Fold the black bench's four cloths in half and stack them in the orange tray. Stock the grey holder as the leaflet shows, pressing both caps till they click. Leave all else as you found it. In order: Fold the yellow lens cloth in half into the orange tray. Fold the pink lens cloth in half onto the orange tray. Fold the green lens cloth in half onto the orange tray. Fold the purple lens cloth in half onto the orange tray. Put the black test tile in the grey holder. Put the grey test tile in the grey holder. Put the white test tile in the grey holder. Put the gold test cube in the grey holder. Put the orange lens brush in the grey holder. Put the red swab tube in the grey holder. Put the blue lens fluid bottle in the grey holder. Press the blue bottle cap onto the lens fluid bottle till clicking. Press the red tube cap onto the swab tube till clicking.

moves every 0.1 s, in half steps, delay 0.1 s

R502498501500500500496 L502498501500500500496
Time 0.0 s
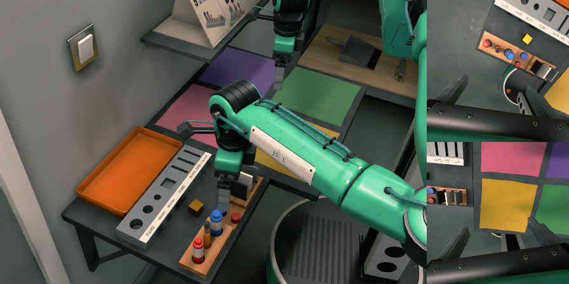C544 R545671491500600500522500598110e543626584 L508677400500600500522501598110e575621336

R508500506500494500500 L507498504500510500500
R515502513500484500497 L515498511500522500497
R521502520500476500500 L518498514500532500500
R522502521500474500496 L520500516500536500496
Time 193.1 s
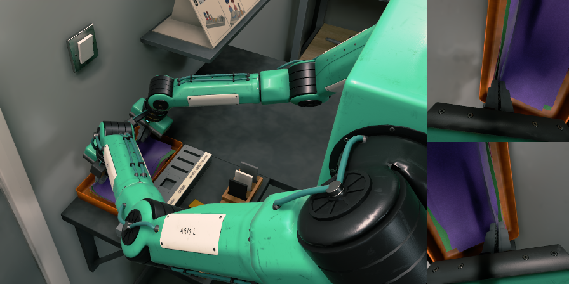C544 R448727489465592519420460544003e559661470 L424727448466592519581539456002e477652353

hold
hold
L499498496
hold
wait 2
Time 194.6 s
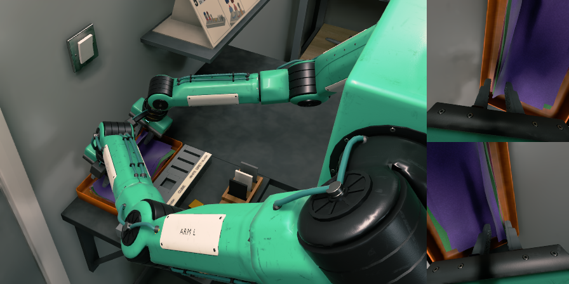C544 R448727489465592518419461544026e559661470 L424727447466592519581539455026e477652353

R503482497 L505482495
R503476497502500500503 L507476494500500500503
R503474495 L507474494
R503474495 L507474494500500500503
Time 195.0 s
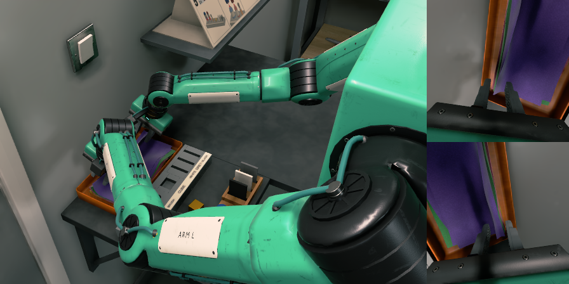C544 R448723488465592519419461544029e560661471 L425723447466592519581539455029e476653351

R503474497 L506476492
R509474494 L510476491
R516474488 L518474489
R521474487 L523472486
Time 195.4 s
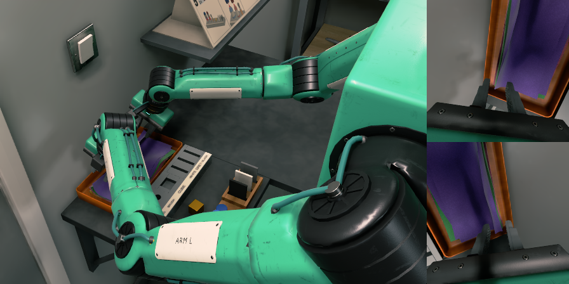C544 R450718488465592519419460544029e562661473 L427718446466592519581539455030e475654347

R525474486 L525474484
R519478487 L519478487
hold
hold
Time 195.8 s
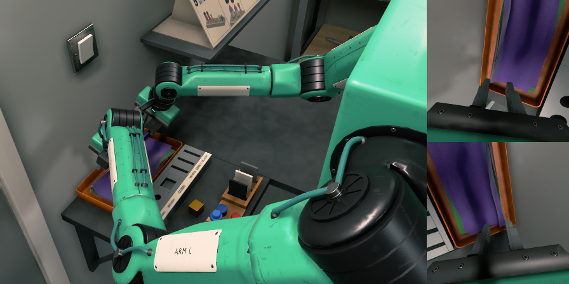C544 R453714486465592519419460544029e566661474 L430714444466592519581539455030e474656344

hold
hold
hold
hold
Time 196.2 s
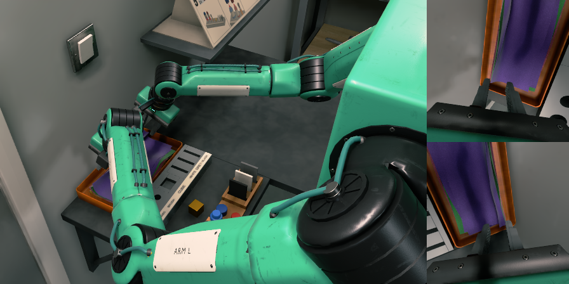C544 R453715486465592519419461544029e566661474 L430715444466592519581539455030e474656344

R503496495
R501496496
hold
hold
hold
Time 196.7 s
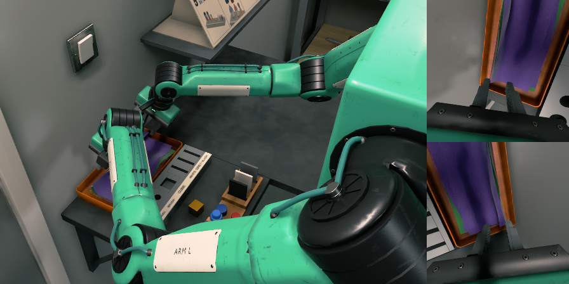C544 R453714485466592519419461544029e566661474 L430715444466592519581539455030e474656344

R495508495500500500493 L502508508500500500492
R486518495500500500485 L501518520500500500484
R482524494 L501524529
R482524494500500500495 L498524527500500500494
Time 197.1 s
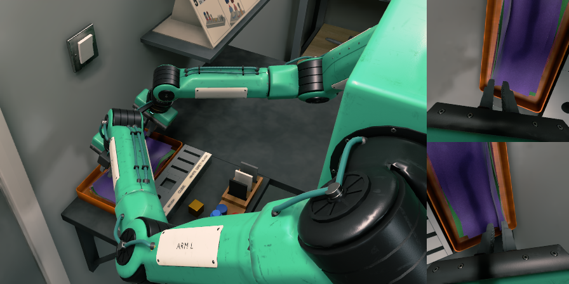C544 R451718485466592519419461544014e563661473 L430718448466592519581539455014e476654349

R483524498 L494524518
R483524504500500500492 L488524509502500501494
R483524506 L483524506
R483524508 L483522506500500500500
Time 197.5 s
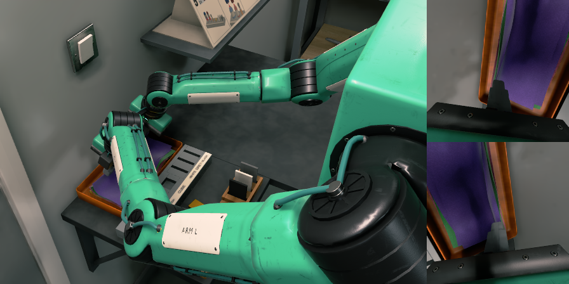C544 R447723486466592519419461544000e560661471 L428723451466592519581539456000e478653354

R487520505 L487518507
R492516502 L493516504
R496512501 L496514499
R496512501 L496512499
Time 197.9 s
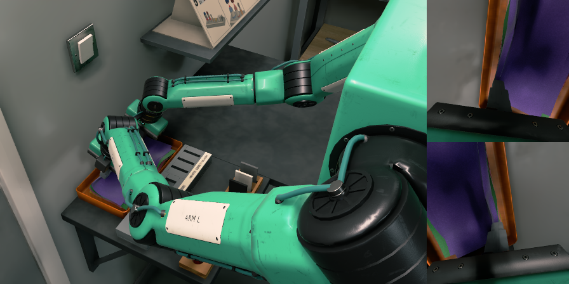C544 R445728487466592519419461544000e556661469 L426728453466592519581539455000e480649360

R496514501 L496512499
R496514501 L496512501
R498506499 L498508499
R500500498
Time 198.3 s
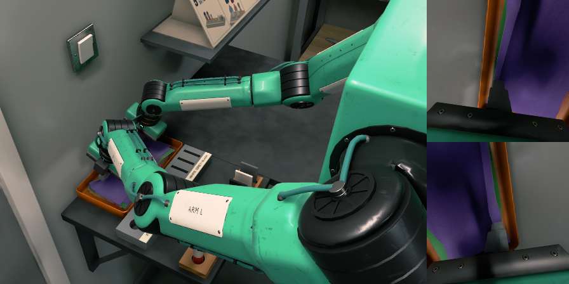C544 R444731488466592519419461544000e554661467 L424731453466592519581539455000e482647365

hold
hold
hold
hold
L503496495
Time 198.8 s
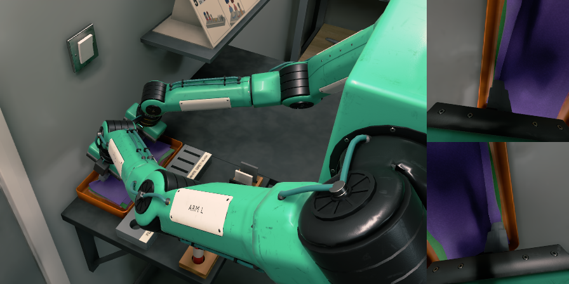C544 R444731488466592519419461544000e554661467 L424731453466592519581539455000e482647365

hold
hold
L503496495
hold
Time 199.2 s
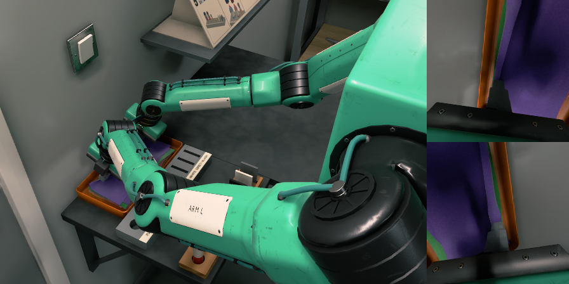C544 R444731488466592519419461544000e554661467 L424731453466592519581539455000e482647364

hold
hold
R500500498 L501498498
hold
R500500498 L501498498
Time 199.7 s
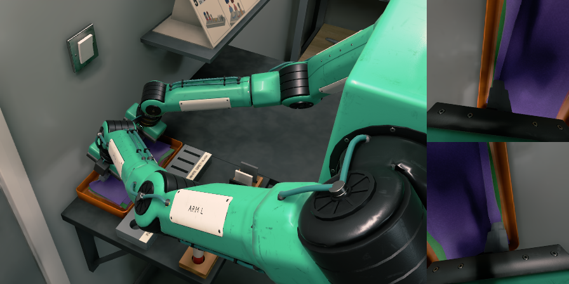C544 R443731488466592519419461544000e553661467 L424731453466592519581539455000e482647364

R500500498 L501500496
R500502498 L501498496
hold
L501498496
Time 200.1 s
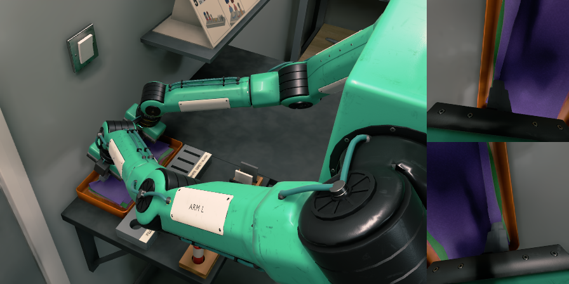C544 R443732488466592519419461544000e553660467 L424732453466592519581539455000e482646365

R501498498 L501500496
R500500498 L501500496
R500502498
hold
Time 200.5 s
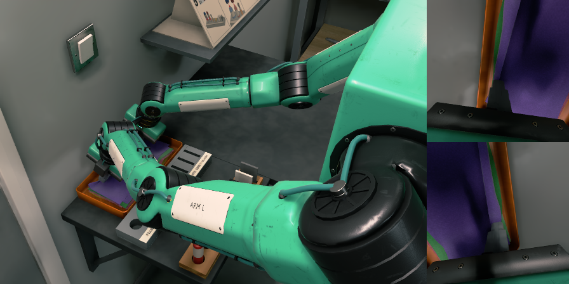C544 R443732488466592519419461544000e552660467 L424732453466592519581539455000e482646366

R501500498
hold
L501498496
hold
hold
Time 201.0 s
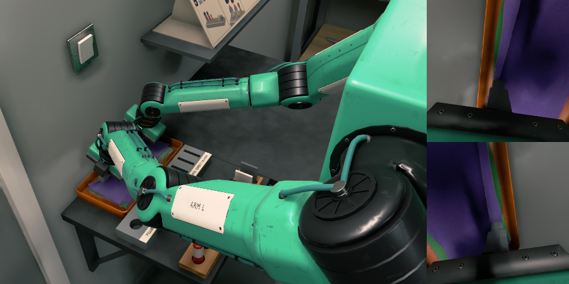C544 R443733488466592519419461544000e552660467 L424732453466592519581539455000e482646366

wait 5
R500500498 L501498496
L501500498
R500500498 L501500498
R500502500
hold
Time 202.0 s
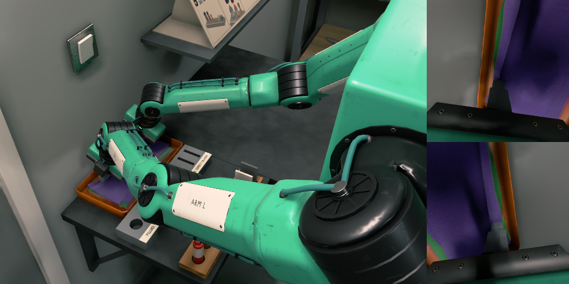C544 R443733488466592519419461544000e552660466 L424733454466592519581539455000e483645367

L499500494
R501502498
hold
L503498497
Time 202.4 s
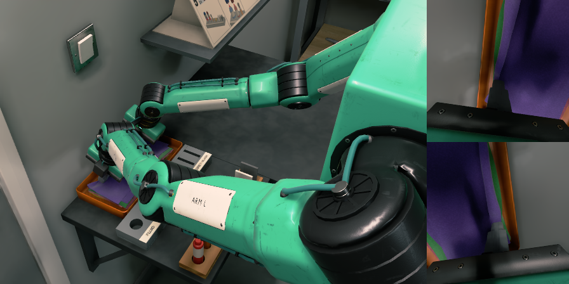C544 R443733488466592519419461544000e552660466 L423733453466592519581539455000e483644368

R500504500 L501500496
hold
hold
R501502498 L503498495
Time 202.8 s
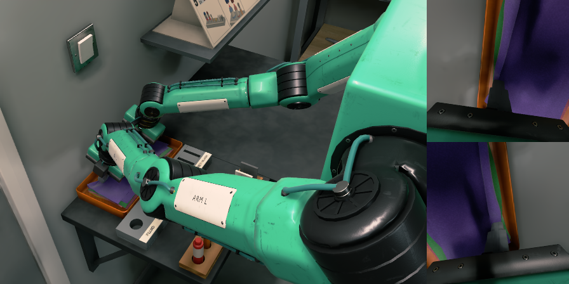C544 R442733488466592519419461544000e552660466 L423733454466592519581539455000e484644369

hold
hold
R503492497 L503486495
R505480497 L506474492
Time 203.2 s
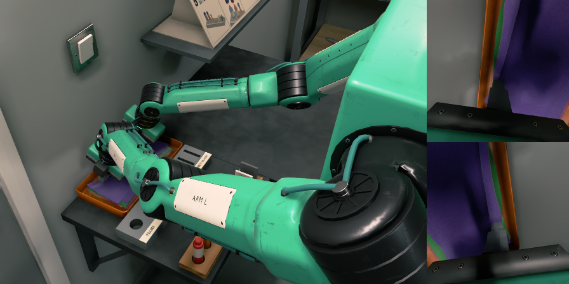C544 R443733488466592519419461544000e552660466 L424733454466592519581539455000e483645368

R507472496 L506468492
R505468497 L506468492
R505470497 L507468494
R507470496498504500510 L508468490500500500510
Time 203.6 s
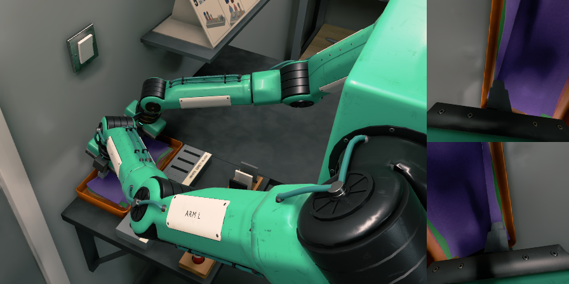C544 R444727488466592519419461544000e554660469 L424727453466592519581539455000e480649361

R519468483496512499507 L511464470500500498507
R530464472491522496506 L516462447499500494504
R536464462488526495500 L521460433496500493500
R538464462488528495503 L520460431496500493503
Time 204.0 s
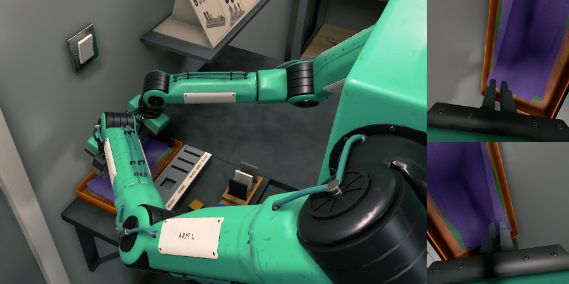C544 R448721484469593518424465555008e558661469 L427720446468593518581537455009e477653351

R537466464488528495500 L521462433496500493500
R537468464486528495504 L519462436496500493504
R535466465486526495500 L519462436496500493500
R537466464488526495505 L521460435496500493504
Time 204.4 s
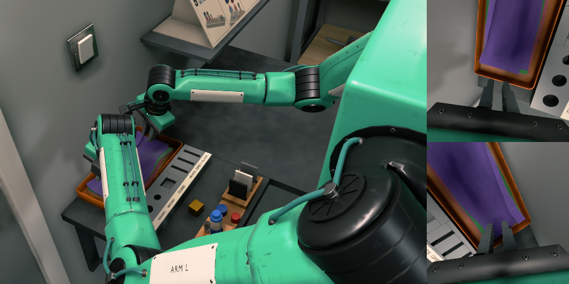C544 R457714476477596514437474573016e563665468 L431711431473595515583531454016e472659333

R537464464488528495500 L521460433496500493500
R536466462488528495500 L519462436496500493500
R529476468491528496500 L514474441
R523488476493530496500 L510484450
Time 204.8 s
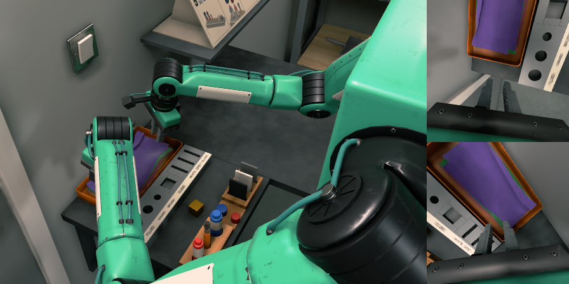C544 R463707469482598511453482586021e566667465 L435704418477596513584527453020e470661321

R520494481493532496500 L505488453
R520494481493532496500 L505488453
R520494479495532497500 L507488453
R520494479495532497500 L507488453
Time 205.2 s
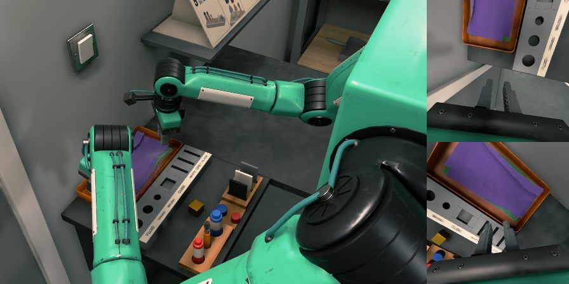C544 R467706466486599509471487595021e566670462 L436702410477596513584527453020e470662314

R520492479495532495500 L507488453
R520492481495530495500 L507488453
R520494481495530497500 L505488453
R520494479495532497500 L508490455
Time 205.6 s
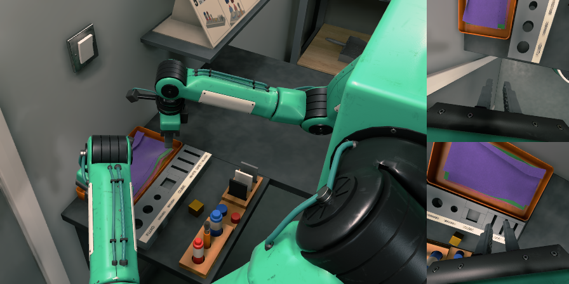C544 R471705462492599508496492600021e567673456 L437700399477596513584526453020e470662302

R520492479495532497500 L508488455
R522494480495532495500 L507488453
R520494481493532496500 L507490453
R520494479495532497500 L508490455
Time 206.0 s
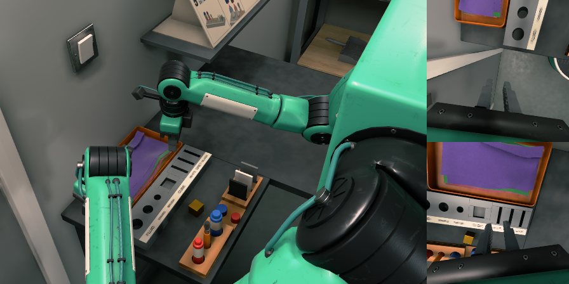C544 R475704457496600505519496598021e567675450 L439697389477596513584526453020e470661293

R520494479495530497500 L506488455
R520494479495530497500 L507488453
R520492481495532495500 L507488453
R520494481495530495500 L506488457
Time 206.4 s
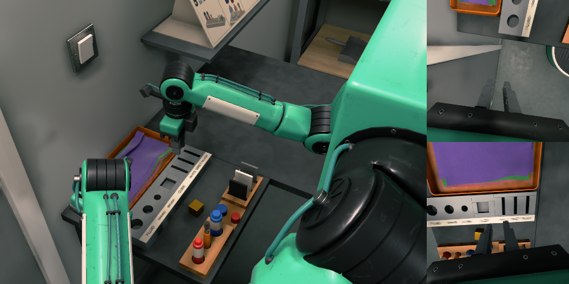C544 R479703453499600502541499591021e568678444 L440695380477596513584527453020e471660283

R513496486495518497500 L506492474
L504496491
hold
hold
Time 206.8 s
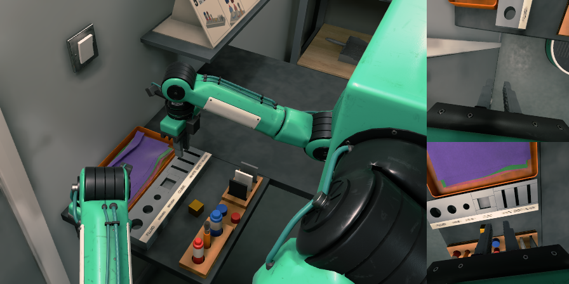C544 R480703451500600499548500588021e568678441 L440694376477596513584526453020e471659280

hold
hold
L502498501
R502500501 L503500503
hold
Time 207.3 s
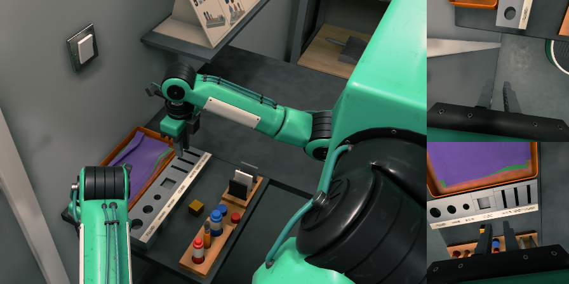C544 R480703452500600499548500588021e568678441 L440695377477596513584526453020e471659280

hold
hold
R536508487
R570520475502500501500
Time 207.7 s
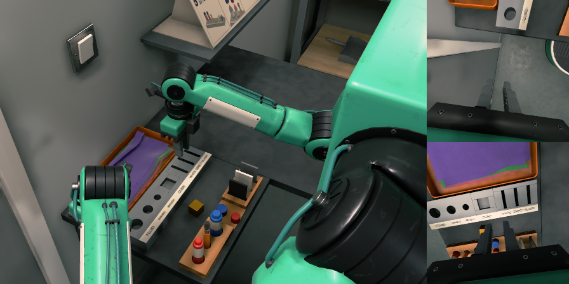C544 R482703451500600499548500588021e570679441 L440695377477596513584526453020e471659280

R587526470
R584524471500498500500
R574522474500498500500
R564518476
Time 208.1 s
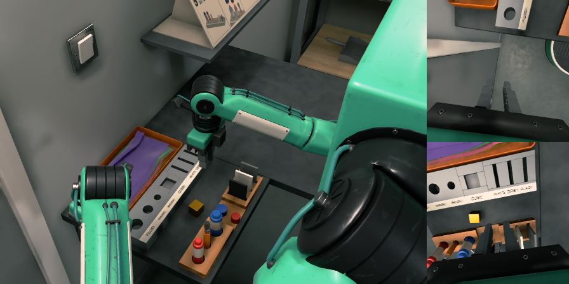C544 R499709445499600501548500588021e588683437 L440695377477596513584526453020e471659280

R562516477
R562514477
R565514478
R561514479
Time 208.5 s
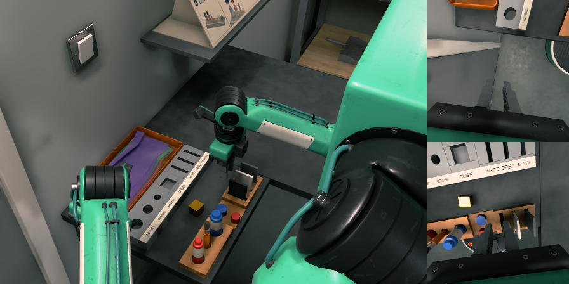C544 R510712441499600501548500588021e598684435 L440695377477596513584526453020e471659280

R538510487
hold
R502498500
hold
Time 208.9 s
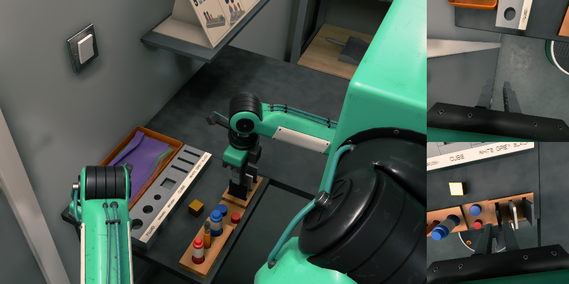C544 R517713438499600501548500588021e606684433 L440695377477596513584526453020e471659280

R502502500
R502518501
R503534503498498499500
R503538503
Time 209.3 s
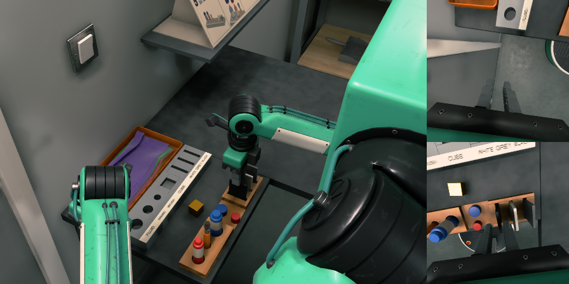C544 R517716439500600500548500588021e607684433 L440695377477596513584526453020e471659280

R503536503
R502532501
R502528500
R502516500
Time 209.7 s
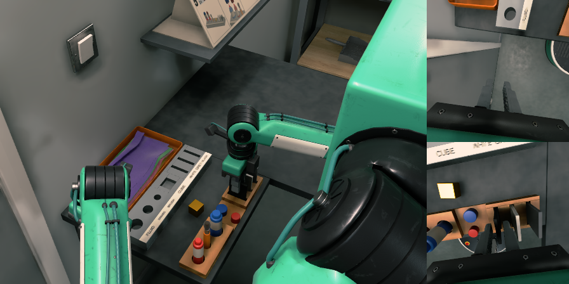C544 R517724439501600500547500588021e608683432 L440695377477596513584526453020e471659280

R502506500
hold
hold
R502498500500500500480
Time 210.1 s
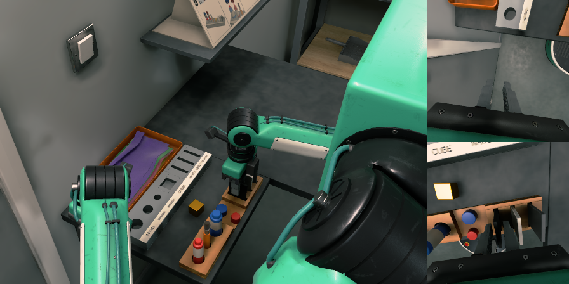C544 R517725439500600500547500588021e609683432 L440695377477596513584526453020e471659280

hold
hold
hold
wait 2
R502490500
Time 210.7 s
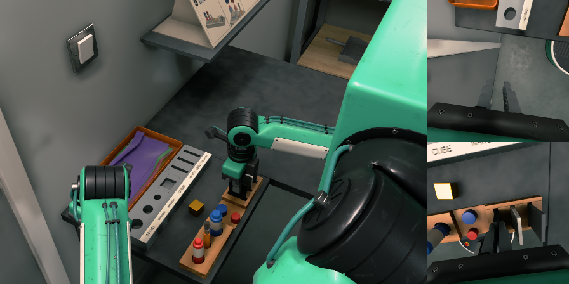C544 R517725439500600500547500588005e609683432 L440695377477596513584526453020e471659280

R502482500
R502478500
R500476500
R497464503
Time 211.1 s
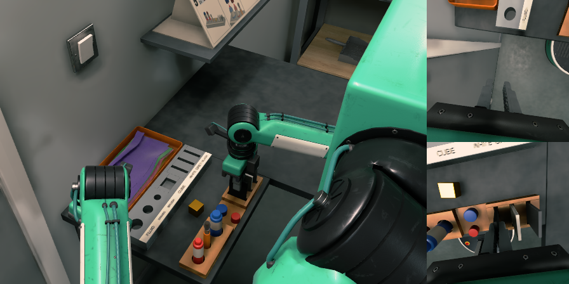C544 R517722439500600500547500588005e608683432 L440695377477596513584526453020e471659280

R489454507
R469462518
R449478529
R439488536
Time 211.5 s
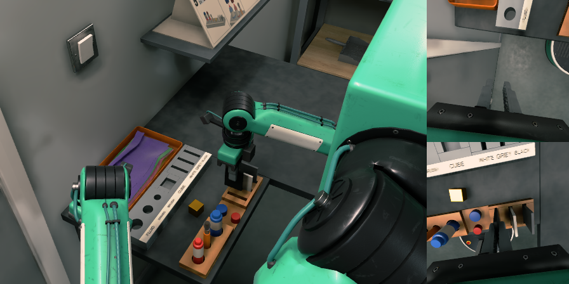C544 R511714443501600500547500588005e600684435 L440695377477596513584526453020e471659280

R442488539
R452492549
R461496561
R467498566
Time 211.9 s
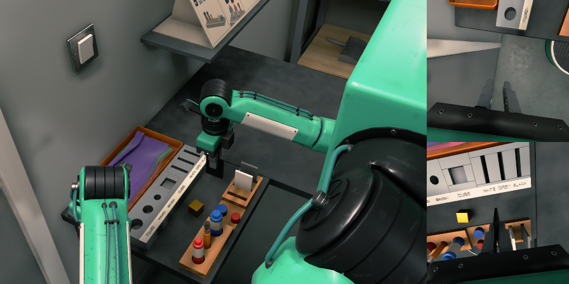C544 R499713453501600499547500588005e588682441 L440695377477596513584526453020e471659280

R467498568
R465498568
R466498564
R469500551
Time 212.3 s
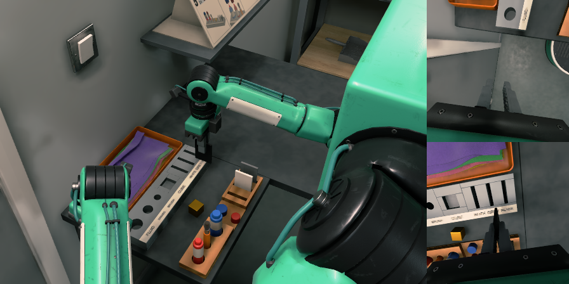C544 R493713465501600499547500588005e583680447 L440695377477596513584526453020e471659280

R472504538
R475506531
R478506528
R486502518
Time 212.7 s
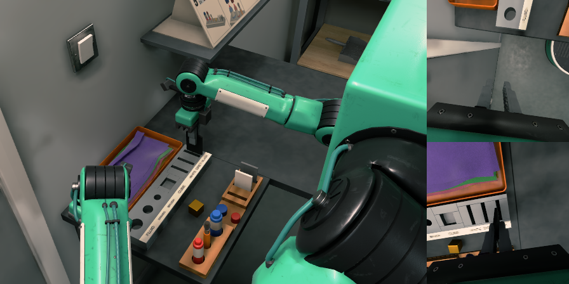C544 R486715474501600499547500588005e575677452 L440695377477596513584526453020e471659280

hold
hold
hold
hold
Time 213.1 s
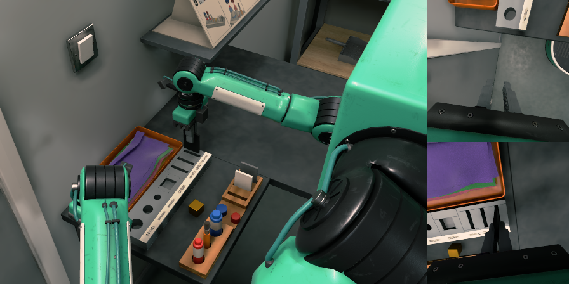C544 R485715475500600500547500588005e574676452 L440695377477596513584526453020e471659280

R502504500
R502508500
R502510500
R502510500
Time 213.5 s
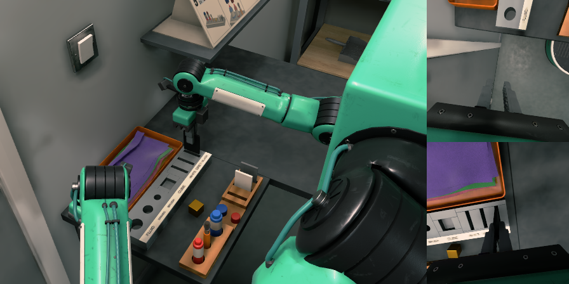C544 R485716475501600500547500588005e574676452 L440695377477596513584526453020e471659280

R502510500
R504510499
R504510499
R502512500
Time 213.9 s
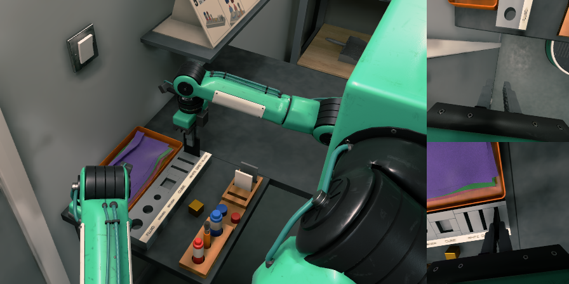C544 R486719475501600500547500588005e575677452 L440695377477596513584526453020e471659280

R502510500
R501510498
R502510500
R502510500
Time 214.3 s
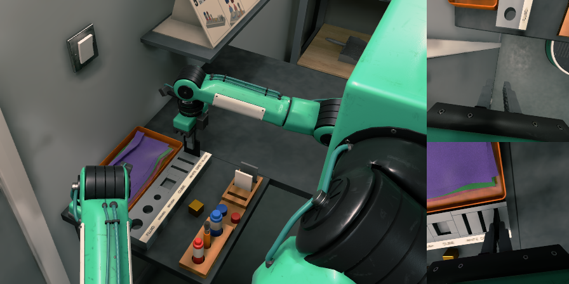C544 R486722475501600500547500588005e575677451 L440695377477596513584526453020e471659280

R502510500
R502510500
R502510500
R502510500
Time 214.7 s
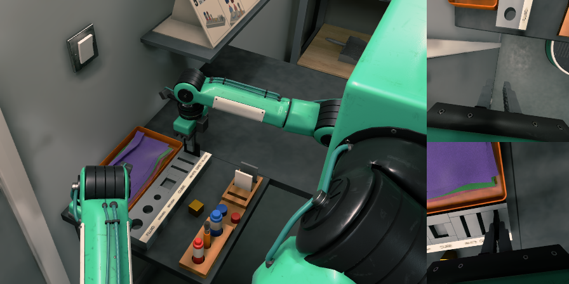C544 R486724475501600500547500588005e575677451 L440695377477596513584526453020e471659280

R502510500
R502510500
R502498500
hold
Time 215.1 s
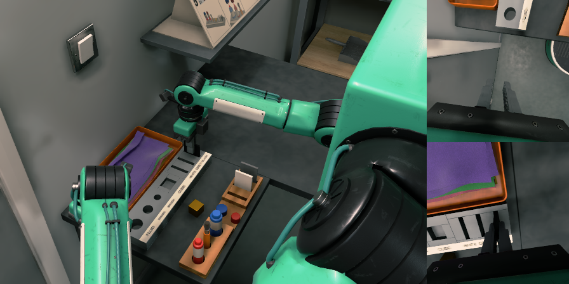C544 R486725475501600500547500588005e575677451 L440695377477596513584526453020e471659280

hold
hold
hold
hold
R502498500500500500510
